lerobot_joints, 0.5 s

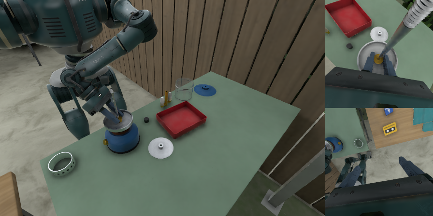R joints 153 -12 118 104 30 75 113, 323 -446 453, 0 0 -100, 0 -100 0, 110. L joints 87 -8 -117 97 59 -99 145, 407 -17 143, 55 38 -75, 56 -83 -1, 25. Torso joints 439. Base. Camera 857 -179 570, -58 50 -65, 65 76 0
{"right_j1.pos": 153.3, "right_j2.pos": -12.3, "right_j3.pos": 118.4, "right_j4.pos": 104.4, "right_j5.pos": 30.2, "right_j6.pos": 74.7, "right_j7.pos": 113.4, "right_grip.pos": 100, "left_j1.pos": 87.0, "left_j2.pos": -8.0, "left_j3.pos": -116.5, "left_j4.pos": 96.9, "left_j5.pos": 58.6, "left_j6.pos": -98.8, "left_j7.pos": 144.7, "left_grip.pos": 23, "t1.pos": 439.0, "forward.pos": 0.0, "left.pos": 0.0, "turn_left.pos": 0.0}

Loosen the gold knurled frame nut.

{"right_j1.pos": 153.3, "right_j2.pos": -12.2, "right_j3.pos": 118.4, "right_j4.pos": 104.4, "right_j5.pos": 30.2, "right_j6.pos": 74.7, "right_j7.pos": 113.4, "right_grip.pos": 100, "left_j1.pos": 84.2, "left_j2.pos": -10.1, "left_j3.pos": -113.8, "left_j4.pos": 89.8, "left_j5.pos": 62.7, "left_j6.pos": -103.7, "left_j7.pos": 149.2, "left_grip.pos": 17, "t1.pos": 438.9, "forward.pos": 0.0, "left.pos": 0.0, "turn_left.pos": 0.0}
